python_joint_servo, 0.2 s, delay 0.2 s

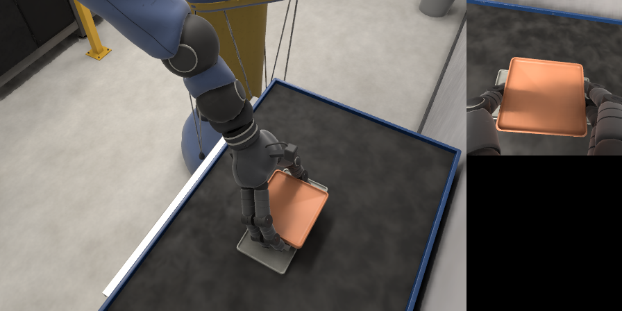R joints -57 145 41 110 -25 -1 -155, 862 -124 33, 42 37 -83, 72 -70 5, 126, tips 0 -75 178, 15 74 179, -15 73 179. Torso joints 681. Camera 1174 -307 697, -57 14 -81, 25 97 -1
arm.servo_j([-0.992, 2.532, 0.709, 1.920, -0.430, -0.022, -2.700])
arm.gripper.move(0.126)
arm.move_thumb(0.000, -0.075, 0.178)
arm.move_index(0.015, 0.074, 0.179)
arm.move_middle(-0.015, 0.073, 0.179)
torso.move(0.681)

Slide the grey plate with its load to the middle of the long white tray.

arm.servo_j([-0.996, 2.533, 0.706, 1.920, -0.425, -0.025, -2.700])
arm.gripper.move(0.111)
arm.move_thumb(0.000, -0.044, 0.178)
arm.move_index(0.015, 0.050, 0.180)
arm.move_middle(-0.015, 0.048, 0.180)
